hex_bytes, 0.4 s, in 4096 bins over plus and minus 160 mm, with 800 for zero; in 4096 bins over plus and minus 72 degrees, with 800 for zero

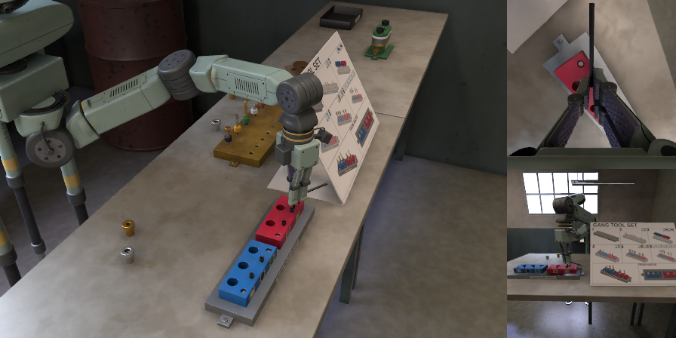R 85 674 889, 0 100 0, 53 0 -85, 4. Base. Camera 767, -1 56 83, 100 1 0

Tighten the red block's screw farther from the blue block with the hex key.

8068017BB800800800FFF800800800
